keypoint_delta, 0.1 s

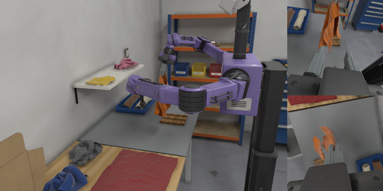R 97 351 1428, -34 91 -24, -90 -24 37, 2. L 41 397 1255, 42 40 81, 89 0 -46, 46. Base. Camera 732, -1 32 95, 100 3 0

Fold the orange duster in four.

R500500500504501498496499502 L500500500 B500500500
